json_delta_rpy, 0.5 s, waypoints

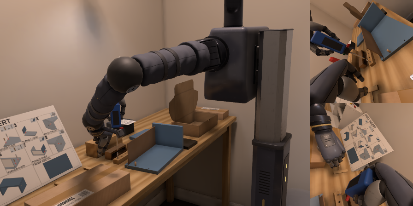R 492 218 215, -1 1 -100, 68 73 0, 35, tips 14 21 124, 24 71 125, 5 71 125, -10 43 56, -22 42 51. L 451 349 108, 34 -3 -94, -29 95 -13, 6, tips 14 -32 125, 15 -62 126, 7 -43 74, -10 -40 66, -22 -39 59. Base. Camera -384 1145 569, 56 -79 -23, -82 -57 -4

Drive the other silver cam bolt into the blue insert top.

{"right": {"position": {"x": -2.8, "y": -4.0, "z": -4.0}, "rotation": {"roll": 2.6, "pitch": -0.8, "yaw": 0.0}, "grip": 0.21, "thumb": {"thumb_x": 3.1, "thumb_y": 40.9, "thumb_z": -15.9}, "index": {"index_x": -2.6, "index_y": -21.8, "index_z": -6.9}, "middle": {"middle_x": 0.9, "middle_y": -21.8, "middle_z": -9.1}, "ring": {"ring_x": -0.1, "ring_y": 0.1, "ring_z": -0.2}, "little": {"little_x": 0.3, "little_y": 0.0, "little_z": 0.0}}, "left": {"position": {"x": -0.2, "y": -0.1, "z": 0.0}, "thumb": {"thumb_x": -0.2, "thumb_y": -0.2, "thumb_z": -0.3}, "index": {"index_x": -0.2, "index_y": 0.0, "index_z": 0.0}, "middle": {"middle_x": 0.0, "middle_y": 0.0, "middle_z": 0.1}, "ring": {"ring_x": 0.0, "ring_y": 0.0, "ring_z": 0.1}, "little": {"little_x": 0.5, "little_y": 0.8, "little_z": -0.7}}}
